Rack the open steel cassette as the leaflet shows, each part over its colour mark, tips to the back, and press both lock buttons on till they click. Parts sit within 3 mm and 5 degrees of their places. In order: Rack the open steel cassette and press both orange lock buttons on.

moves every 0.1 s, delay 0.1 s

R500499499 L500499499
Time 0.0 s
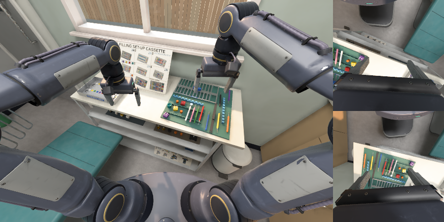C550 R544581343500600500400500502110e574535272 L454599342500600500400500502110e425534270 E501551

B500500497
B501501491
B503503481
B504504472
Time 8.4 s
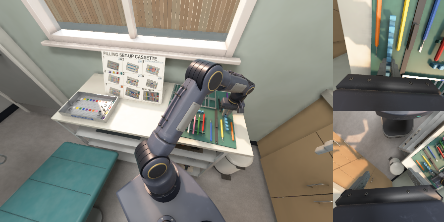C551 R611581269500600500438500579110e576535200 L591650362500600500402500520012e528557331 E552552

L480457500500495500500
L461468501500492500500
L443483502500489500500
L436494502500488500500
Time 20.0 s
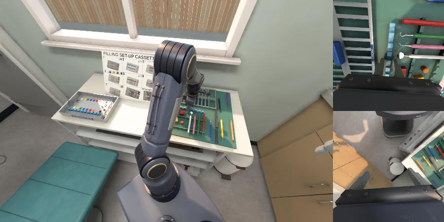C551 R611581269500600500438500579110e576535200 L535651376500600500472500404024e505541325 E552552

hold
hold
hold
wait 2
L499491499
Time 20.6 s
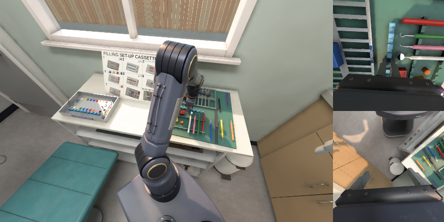C551 R611581269500600500438500579110e576535200 L536653376500600500471500404011e506542325 E552552

L498480499
L492465500
L483457501500499500500
L464468503
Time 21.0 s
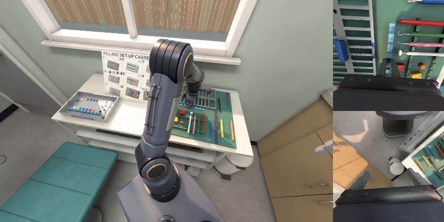C551 R611581269500600500438500579110e576535200 L534644376500600501471501404011e500539322 E552552

L446483504
L438494504499499500500
L438497505
L438499505500499501500
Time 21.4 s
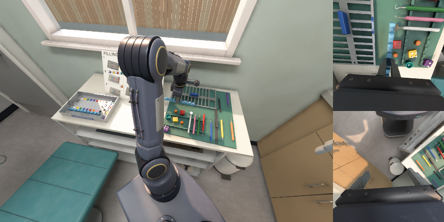C551 R612581269500600500438500579110e576535200 L514635378500600500473500404011e485535317 E552552

L437499505
L438499505500499500500
L436499505
L437499505500499500500
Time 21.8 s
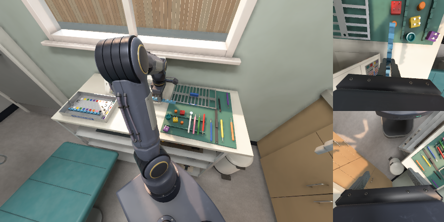C551 R612581269500600500438500579110e576535200 L486635381500600500474500403011e475535315 E552552

L437499505
L437499505501498501500
L437499505
L437498505
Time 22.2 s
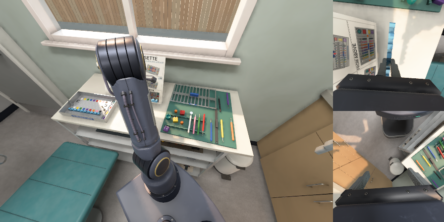C551 R612581269500600500438500579110e576535200 L459635383500600500476500403011e475536318 E552552

L436498505500499500500
L438499504
L438499504500499501500
L437499504
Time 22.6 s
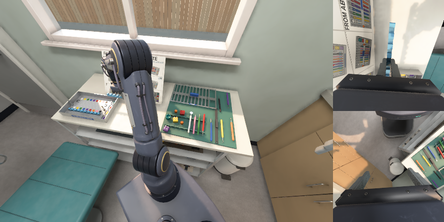C551 R612581269500600500438500579110e576535200 L431634386501600500477500403011e476543331 E552552

L436499505
L436499505501499500500
L436499504
L437499504501498501500
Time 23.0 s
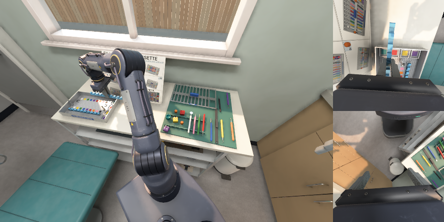C551 R612581269500600500438500579110e576535200 L404634389500600500478500402011e465556345 E552552

L439501504
L447510503
L461521502
L479527501500499500500
